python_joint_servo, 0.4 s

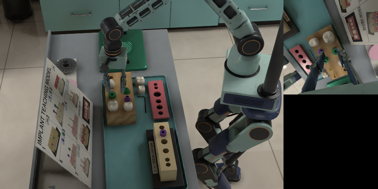R joints -16 34 18 84 -11 64 -61, 517 261 136, 0 0 -100, 99 11 0, 43. Torso joints 331. Camera 155 1427 1318, 15 -69 -71, -98 -21 0
arm.servo_j([-0.279, 0.587, 0.312, 1.461, -0.186, 1.121, -1.059])
arm.gripper.move(0.043)
torso.move(0.331)

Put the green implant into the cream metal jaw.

arm.servo_j([-0.229, 0.643, 0.340, 1.442, -0.230, 1.088, -1.276])
